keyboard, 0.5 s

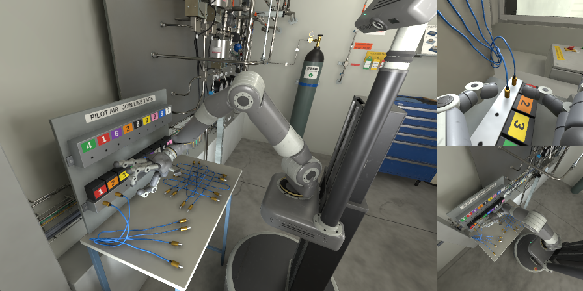R -279 486 574, -50 36 -79, -13 -93 -34, 38, tips 0 -32 159, 30 124 158, 0 30 160, -30 122 159. Camera 1353, 3 45 89, 100 -6 0

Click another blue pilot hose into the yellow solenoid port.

> d49 r12 w4 i8 e13 l14 x2 thumb 0 1 0 middle 0 -1 0 ring 0 1 -1
